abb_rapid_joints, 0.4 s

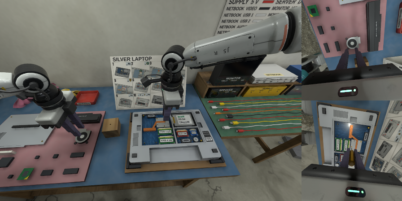R joints 117 17 -121 97 -65 66 155, 449 -67 939, 0 0 -100, 100 4 0, 17. L joints 100 67 -105 118 -89 84 -37, 395 307 913, 0 0 -100, 100 5 0, 26. Torso joints 361. Base. Head 0 45. Camera 151 0 1333, 71 0 -71, 0 -100 0
T_ROB_R: MoveAbsJ [116.5,17.0,-121.4,96.7,-65.4,66.4,155.1], vmax, fine, tool0;
T_ROB_R: g_MoveTo 16.9;
T_ROB_L: MoveAbsJ [100.2,67.5,-104.6,117.6,-89.1,83.6,-37.3], vmax, fine, tool0;
T_ROB_L: g_MoveTo 26.1;
Set_torso [361.0];
Set_base [0.0,0.0,0.0];
Set_head [-0.1,45.0];

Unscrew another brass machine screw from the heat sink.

T_ROB_R: MoveAbsJ [117.0,16.7,-122.1,96.7,-64.9,66.0,160.8], vmax, fine, tool0;
T_ROB_R: g_MoveTo 0.0;
T_ROB_L: g_MoveTo 25.6;
Set_base [0.0,-0.1,0.0];
